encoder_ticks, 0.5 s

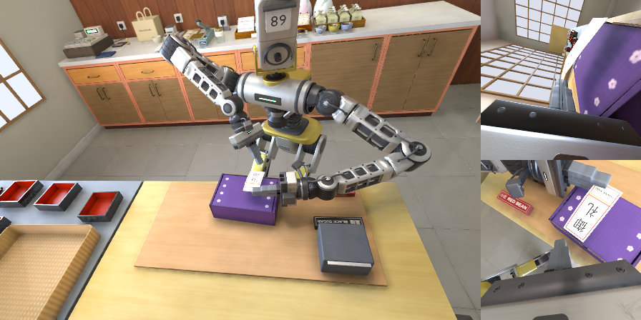R joints 138 13 -120 123 -74 24 32, 328 83 129, 19 54 -82, 94 -34 0, 0. L joints 26 70 -39 121 -18 16 -3, 452 147 131, 53 -85 0, 0 0 -100, 0. Torso joints 284. Base. Camera 825 436 700, -55 -49 -67, -56 82 -13
3619,2200,684,3451,1203,2321,2415,0,2339,2849,1606,3420,1841,2235,2017,0,284,0,0,2048

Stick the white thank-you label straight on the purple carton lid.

3529,2192,712,3332,1250,2381,2295,0,2308,2811,1613,3373,1835,2265,1978,0,284,0,0,2048
